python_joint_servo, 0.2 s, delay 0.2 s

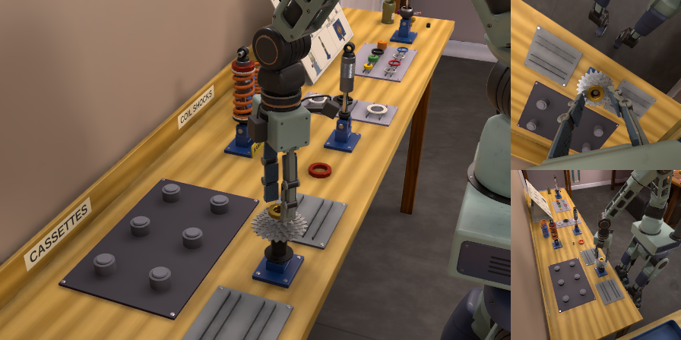R joints -38 27 -37 129 30 33 113, 397 37 150, 0 0 -100, -72 69 0, 54. Torso joints 430. Base. Camera 68 949 806, 32 -79 -53, -93 -38 0
arm.servo_j([-0.670, 0.471, -0.648, 2.243, 0.523, 0.579, 1.964])
arm.gripper.move(0.054)
torso.move(0.430)
base.move(0.000, 0.000, 0.000)

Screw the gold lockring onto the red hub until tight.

arm.servo_j([-0.812, 0.312, -0.798, 2.205, 0.332, 0.743, 2.128])
arm.gripper.move(0.090)
